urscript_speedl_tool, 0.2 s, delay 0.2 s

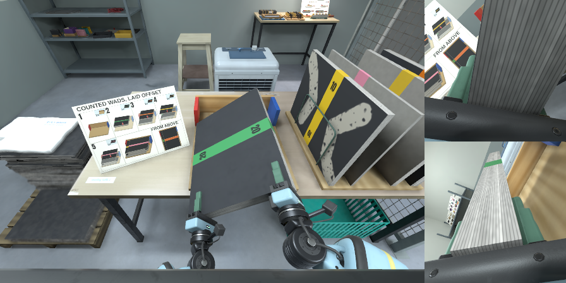R 197 440 325, 1 -1 100, 59 81 0, 39. L -34 610 325, 0 -1 100, 59 81 0, 40. Base. Head 0 45. Camera 673, 0 70 71, 100 0 0

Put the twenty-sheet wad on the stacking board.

speedl(in_tool([-0.001, 0.228, 0.001, 0.01, 0.02, 0.69]), a=5) # right
rq_move(254) # right
speedl(in_tool([0.010, 0.036, -0.001, 0.02, 0.04, 0.65]), a=5) # left
rq_move(253) # left
set_base([0.000, 0.000, 0.00])
set_head([0.00, 0.00])
